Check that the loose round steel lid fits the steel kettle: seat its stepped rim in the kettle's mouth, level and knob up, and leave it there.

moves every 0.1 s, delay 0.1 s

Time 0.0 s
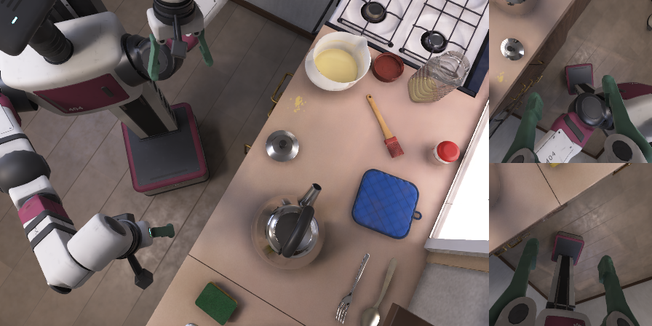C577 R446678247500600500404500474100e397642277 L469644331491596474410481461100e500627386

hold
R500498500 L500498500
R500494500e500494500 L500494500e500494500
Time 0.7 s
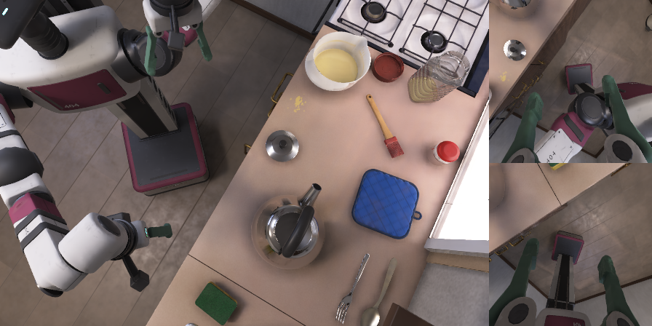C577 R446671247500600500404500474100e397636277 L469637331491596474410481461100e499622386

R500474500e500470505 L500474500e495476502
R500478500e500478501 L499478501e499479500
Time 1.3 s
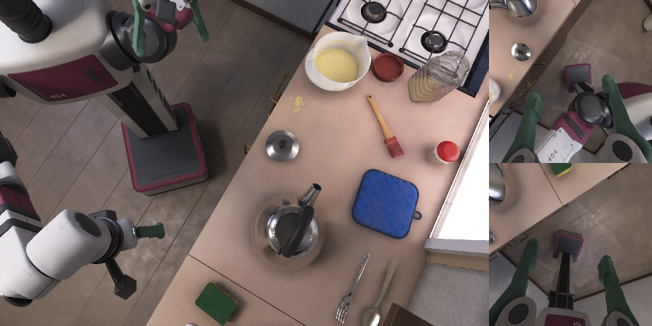C577 R446655247500600500404500474100e397619278 L469622331491596474410481461100e498606387

R500477500e500477501 L499477501e499478501
R500478500e500478501 L500478501e500478500
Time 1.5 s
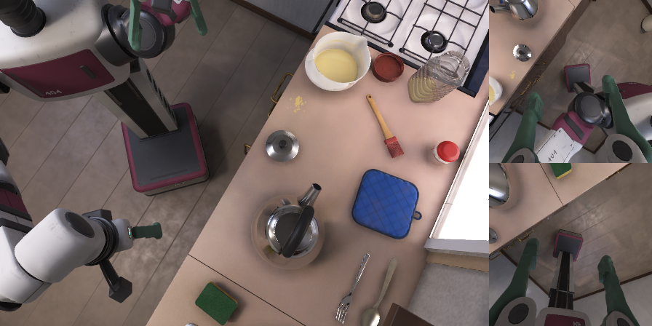C577 R446650247500600500404500474100e397614278 L468617331491596474410481461100e498602387

R500479500e500480499 L500479500e501480500
R500478500e500479500 L500479499e500479500
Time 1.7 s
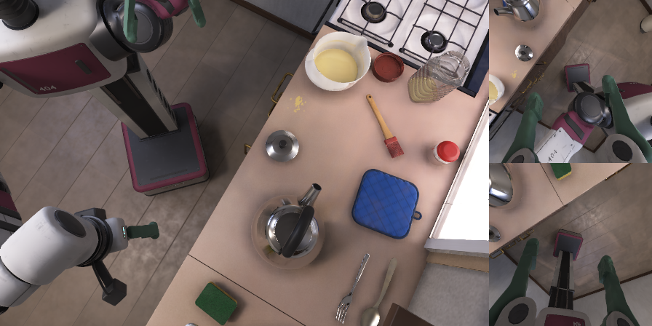C577 R446645247500600500404500474100e397609278 L468612332491596474410481461100e498597387

R500478500e500478501 L500478499e499478500
R500481500e500483498 L500481500e502481499
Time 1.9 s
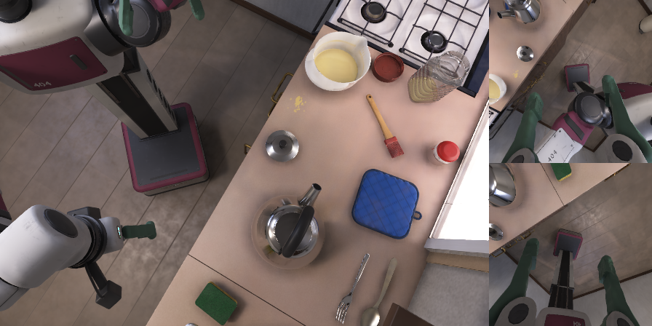C577 R446640247500600500404500474100e397604278 L469607331491596474410481461100e498592387

R500486500e500494493 L499486501e507486497
R500492500e500498495 L499492500e505491498
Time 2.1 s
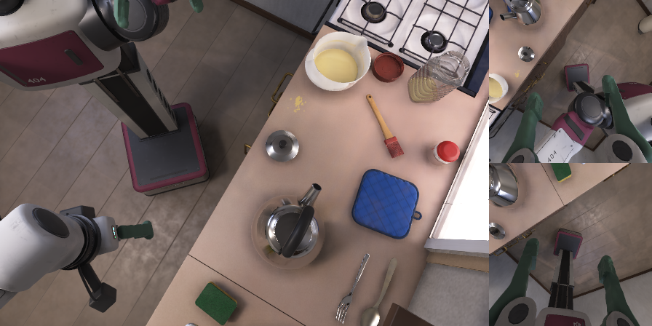C577 R446636247500600500404500474100e397600278 L469603331491596474410481461100e498587386

hold
hold
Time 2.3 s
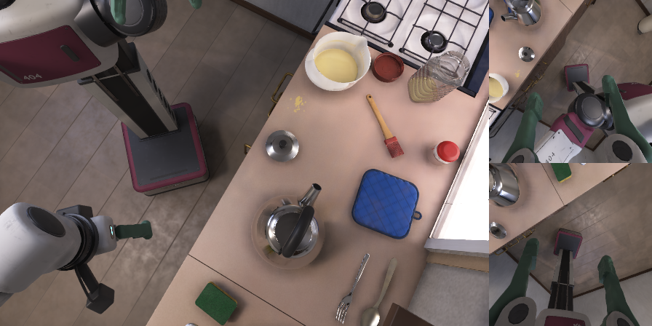C577 R446635247500600500404500474100e397599277 L468602331491596474410481461100e500585386

hold
L500499501
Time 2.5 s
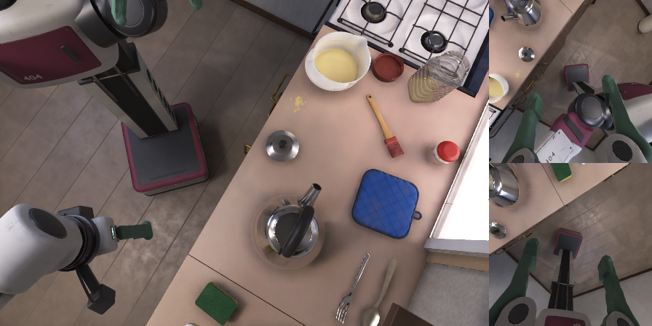C577 R446635247500600500404500474100e397599277 L468602331491596474410481461100e500585386

R499499500
L502504497501501500500
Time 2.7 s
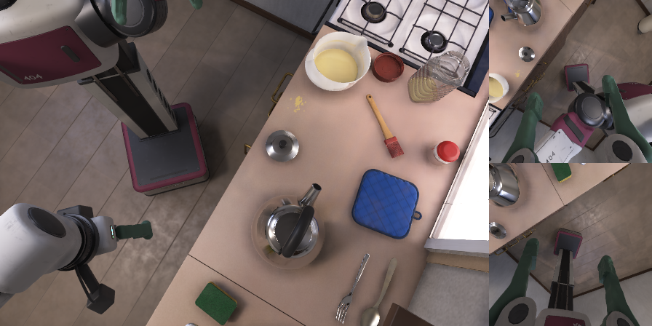C577 R446635247500600500404500474100e397600276 L469602331491596474410481461100e500585386

L507514490504502501500
L512525482507504503497
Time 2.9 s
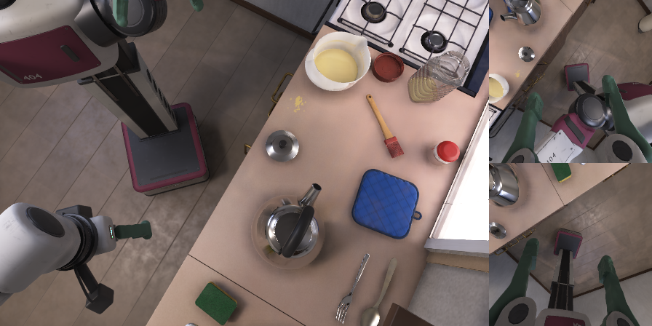C577 R446635247500600500404500474100e397599277 L469603330490596475410481462100e500585385

L516535476508506504500
L519540473508508505496
